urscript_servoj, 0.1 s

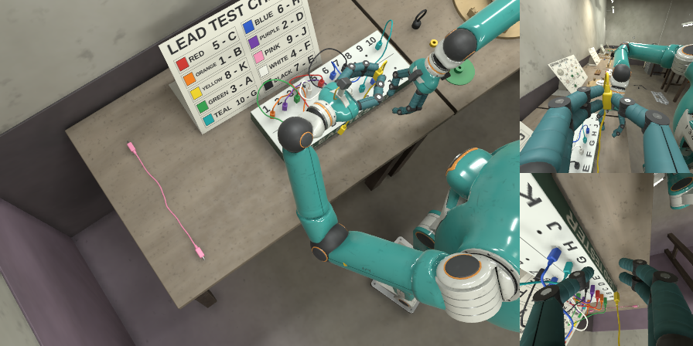R joints 78 78 -71 134 75 -55 -71, 397 -139 119, 22 38 -90, -86 51 0, 35, tips 0 -27 145, 12 26 147, -12 26 147. L joints 60 19 1 102 101 -86 56, 441 -13 373, -17 -98 -14, -99 17 0, 9, tips 0 15 145, 12 -11 147, -12 -11 147. Torso joints 456. Base. Camera 276 565 1351, 21 -24 -95, -77 -64 0
servoj([1.3668, 1.3590, -1.2311, 2.3350, 1.3074, -0.9604, -1.2477]) # right
rq_move(184) # right
set_thumb([0.000, -0.027, 0.145]) # right
set_index([0.012, 0.026, 0.147]) # right
set_middle([-0.012, 0.026, 0.147]) # right
servoj([1.0528, 0.3350, 0.0226, 1.7888, 1.7646, -1.5083, 0.9757]) # left
rq_move(237) # left
set_thumb([0.000, 0.015, 0.145]) # left
set_index([0.012, -0.011, 0.147]) # left
set_middle([-0.012, -0.011, 0.147]) # left
set_torso([0.456])
set_base([0.000, 0.000, 0.0000])

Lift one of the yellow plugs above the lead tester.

servoj([1.3674, 1.3572, -1.2312, 2.3345, 1.3068, -0.9615, -1.2465]) # right
set_index([0.012, 0.025, 0.147]) # right
servoj([1.0523, 0.3355, 0.0236, 1.7884, 1.7657, -1.5089, 0.9750]) # left
rq_move(255) # left
set_thumb([0.000, 0.005, 0.141]) # left
set_index([0.012, -0.002, 0.143]) # left
set_middle([-0.012, -0.004, 0.144]) # left
set_base([-0.012, -0.033, 0.0000])
